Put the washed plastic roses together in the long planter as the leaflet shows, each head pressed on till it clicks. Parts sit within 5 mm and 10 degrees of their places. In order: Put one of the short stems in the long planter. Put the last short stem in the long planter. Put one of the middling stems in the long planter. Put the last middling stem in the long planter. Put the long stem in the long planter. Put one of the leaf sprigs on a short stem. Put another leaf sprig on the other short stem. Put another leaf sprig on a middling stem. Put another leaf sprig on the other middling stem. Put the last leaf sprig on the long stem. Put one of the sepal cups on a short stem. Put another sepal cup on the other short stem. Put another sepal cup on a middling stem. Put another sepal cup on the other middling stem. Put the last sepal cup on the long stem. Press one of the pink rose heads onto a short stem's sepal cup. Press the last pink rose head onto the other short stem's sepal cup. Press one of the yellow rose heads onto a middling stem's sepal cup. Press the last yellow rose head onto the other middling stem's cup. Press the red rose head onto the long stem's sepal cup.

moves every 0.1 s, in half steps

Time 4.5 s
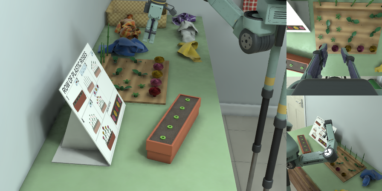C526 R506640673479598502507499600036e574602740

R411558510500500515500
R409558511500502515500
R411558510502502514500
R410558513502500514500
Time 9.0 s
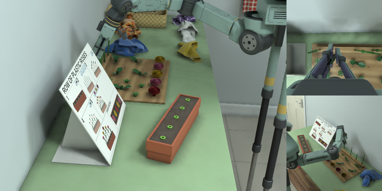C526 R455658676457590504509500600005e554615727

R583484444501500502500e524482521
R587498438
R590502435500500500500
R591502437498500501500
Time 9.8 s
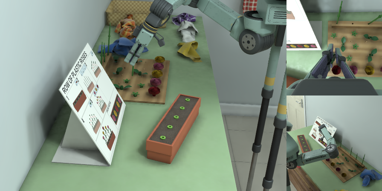C526 R493656650454589504509500600005e559606729

R592502434501500502500e474514478
R589502438e476494469
R591502437500500500500
R592500434500500500500
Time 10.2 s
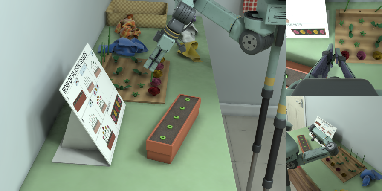C526 R513656636452588504509500600005e554606723

R590502435500500500500
R591502437499500503500e464492433
R589502438e454510426
R579500444e464498424
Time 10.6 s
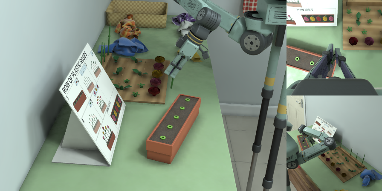C526 R530656624450587504509500600005e546603708

R564500455500500500500e480482430
R547500468
R528502480
R513502490
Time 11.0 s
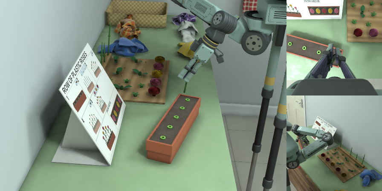C526 R543656614450587504509500600005e543600697

R503500497500500500500
hold
hold
hold
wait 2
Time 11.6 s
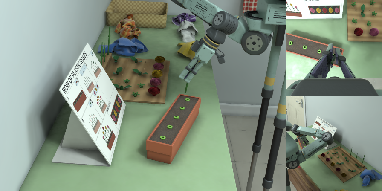C526 R543656614450587504509500600005e543599696

R502502499497500497500
R502506499491500493500
R502508499488500492500
R502506499488500492500
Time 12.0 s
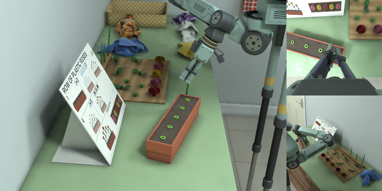C526 R544658614454589498509506599005e543602700

R502508499488500492500
R501510502491500493500
R501512502494500496500
R502514499
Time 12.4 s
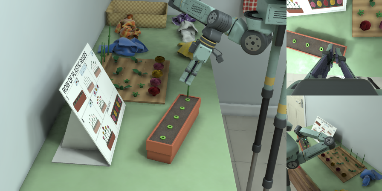C526 R544660614458590493509512599005e543607704

R502516499
R500514500
R500510500
R500510500
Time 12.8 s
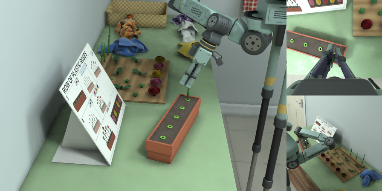C526 R544663614458590493509512599005e542608704

hold
hold
hold
hold
R500510500
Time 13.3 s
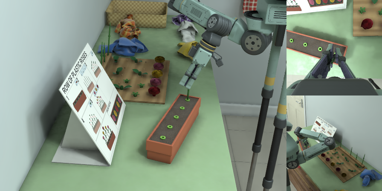C526 R544663614458590493509512599005e542608704

R500520500
R500524500
R500524500
R500520500
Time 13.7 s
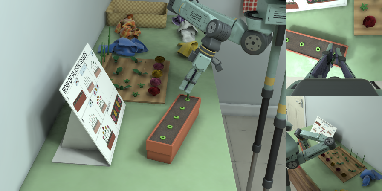C526 R544669614458590493510512599005e541610704

R500514500
R500510500
R500506500500500500516
hold
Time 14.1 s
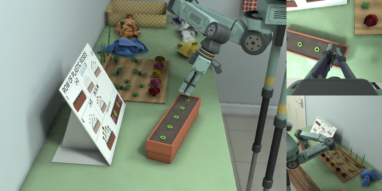C526 R544671614458590493509512599008e541611704

hold
hold
hold
hold
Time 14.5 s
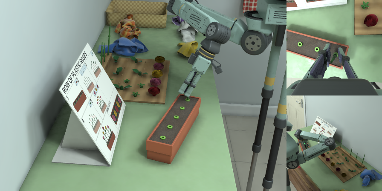C526 R544671614458590493509512599022e541611704

hold
hold
R500474500506498498500
R501450502512498497508
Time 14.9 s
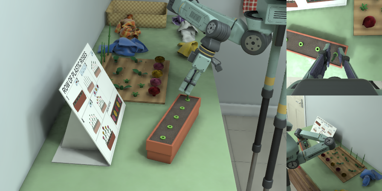C526 R544667614459591495509509599022e541610703

R498436501517500499500e503464475
R488438507517500499500e507468480
R460460525511504500500
R435486546503506501500
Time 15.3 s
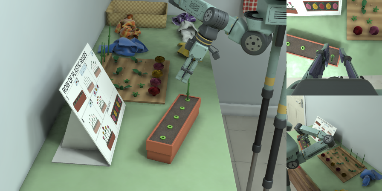C526 R538656618459591504510500599030e543604701

R429504568500506500500
R438510581500506500500
R441510589501506502500
R443510588501506502500
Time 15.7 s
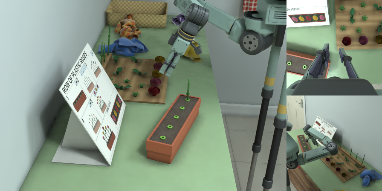C526 R525658636459591506515500599030e550610720

R444512586500506500500
R442512586500506500500
R441510587501506502500
R442510586501506502500e543530552
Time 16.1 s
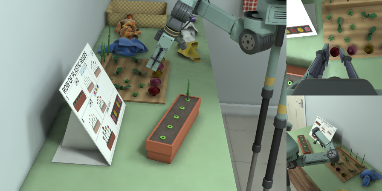C526 R512661655459591507519500598030e560616735

R442510586501506502500e540530546
R442510586501506502500e540524540
R442510586501506502500e538522534
R443510588501506502500
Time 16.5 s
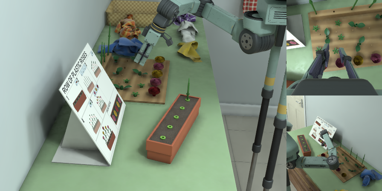C526 R501663671459591509522500597030e569622744

R443512588
R441510589500506500500
R442510586500506500500
R443510584501506502500
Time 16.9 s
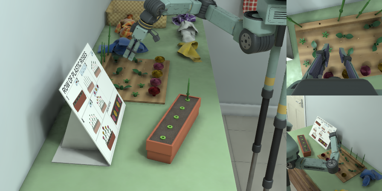C526 R487665693460591511527500596030e575626748

R442510586
R441508589501504502500
R444508586501504502500e498514501
R446508580e496516500
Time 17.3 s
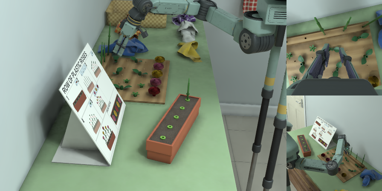C526 R475667712460591512530500596030e576628750

R451506570501502502500e492510497
R459504558e491504495
R471502540e491502495
R482500525e495504498
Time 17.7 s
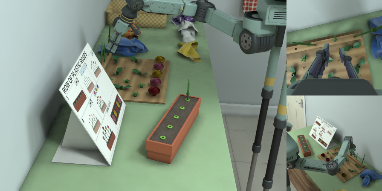C526 R467668724460591512530500595030e574630749

R492500512
hold
hold
hold
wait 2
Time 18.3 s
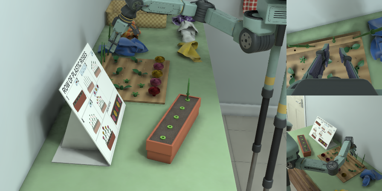C526 R466668725460591512530500595030e574631749

R490508502
R479516506
R471522508
R466524507
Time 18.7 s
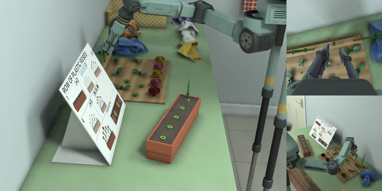C526 R464671726460591512530500595030e571632747

R467524509
R471520510
R479514506
R486510503
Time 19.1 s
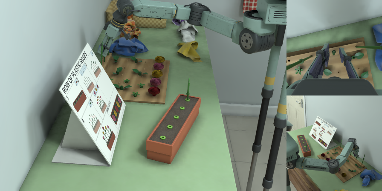C526 R456676728460591512530500595030e567634744

hold
hold
R500500500500500500470
hold
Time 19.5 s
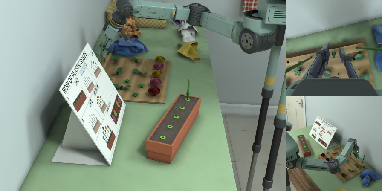C526 R456676728460591512530500595029e567634744

hold
hold
hold
hold
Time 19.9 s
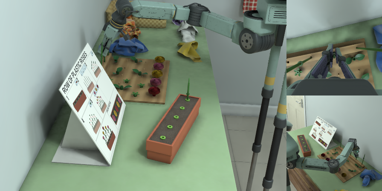C526 R456677728460591512530500595006e567634744

hold
hold
hold
hold
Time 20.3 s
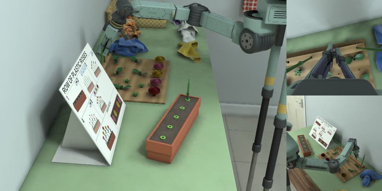C526 R456677728460591512530501595005e567634744

R500476500
R500452500
R502438499
R502436495
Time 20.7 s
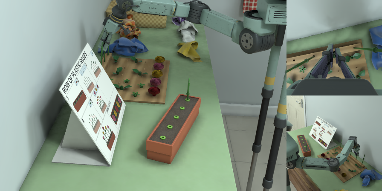C526 R456668728460591512530501595005e566630743

R511428478502500499500
R521426457
R535444432
R545472415e507488501
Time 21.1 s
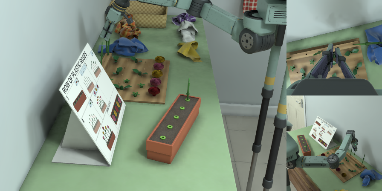C526 R460654719460591513530500595005e567621742

R547492409500500500500
R549500404
R549502404
R549502404
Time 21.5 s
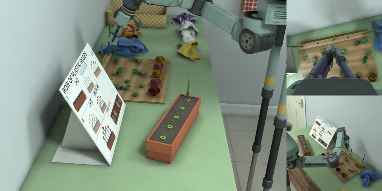C526 R471653699459590514530500595005e567620742

R550502402
R550502402
R549502402e472492473
R547502403
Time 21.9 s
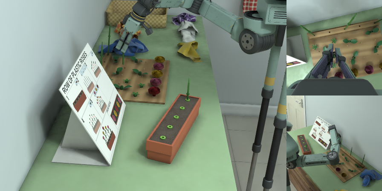C526 R482653677459590514530500595005e563617737

R546504401
R543502400500500500500
R542502401
R539502400
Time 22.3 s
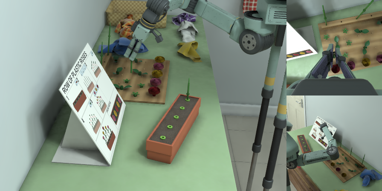C526 R491653655459590514531499595005e555613728

R537502401e456490436
R537502396
R535502395
R533502396
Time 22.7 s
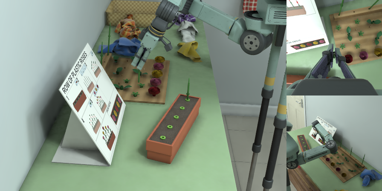C526 R498654636459590514530500595005e545610712

R529502397
R528502395
R526502394e472500406
R524500395
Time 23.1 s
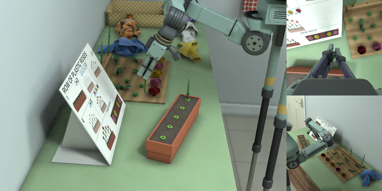C526 R505654610459590514531499595005e538608691

R521502394
R521500394499500503500
R521502394
R519502393
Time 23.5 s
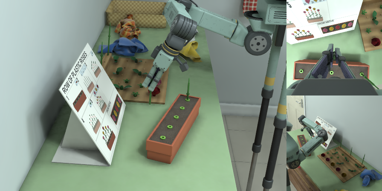C526 R510655587459590514531499595005e536607668

R518502395
R518500395
R518502395
R518502395
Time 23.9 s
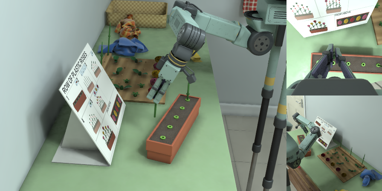C526 R513655566459590514531499595005e540608645

R515502410499498503500
R513502426
R508500445
R503500466
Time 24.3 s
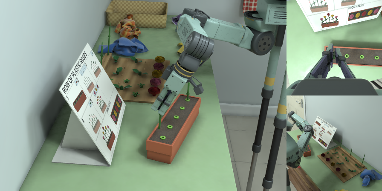C526 R517655547458590514531499595005e547610628

R500500485
hold
hold
hold
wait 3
